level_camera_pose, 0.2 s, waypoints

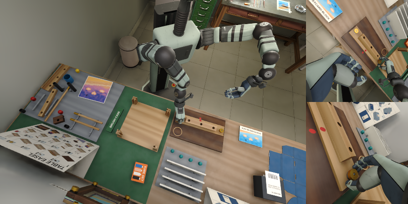R 206 919 312, 0 100 1, 12 1 -99, 33, tips 13 16 105, 20 62 105, 5 62 106, -8 34 55. L 448 717 391, -96 27 -1, -26 -91 32, 20, tips 12 -23 105, 18 -55 105, 3 -55 105, -10 -56 102. Base. Camera 962, 3 91 42, 100 -3 0
R552730328500600501512501401033t500500500i500500500m500500500r500500500 L612679348404527499474409532020t500500500i500500500m500500500r500500500 B500500500

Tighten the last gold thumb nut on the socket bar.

R552730328501600500552500414025t500506500i500495500m500495500 L612679348404527499474409532019m500501500
